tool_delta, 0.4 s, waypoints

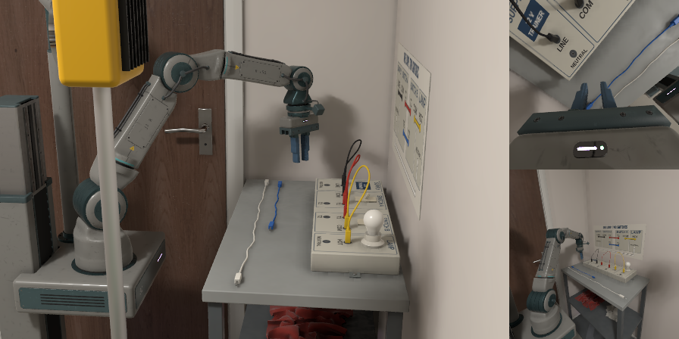R 130 500 1776, 6 100 -6, -76 0 -64, 24. Base. Camera 1482, 0 29 96, 100 0 0

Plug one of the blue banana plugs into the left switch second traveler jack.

R452495507503462536500 B500500500
